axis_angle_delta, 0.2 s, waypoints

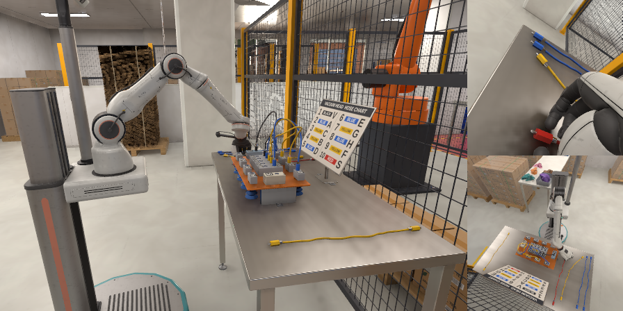R 666 205 878, -1 1 -100, 36 93 0, 16, tips 24 40 154, 24 93 156, 9 62 105, -14 57 94, -30 56 85. Base. Camera 185 -1190 1368, 30 91 -28, 95 -32 -1

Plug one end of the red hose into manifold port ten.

position: 0.0 0.0 -0.2; rotation: -0.10 -0.99 -0.10 0.1; gripper: 1.7; thumb: 0.0 0.0 0.0; index: -0.1 0.1 0.0; middle: 0.0 0.0 0.0; ring: 0.0 0.0 0.0; little: 0.0 0.0 0.0
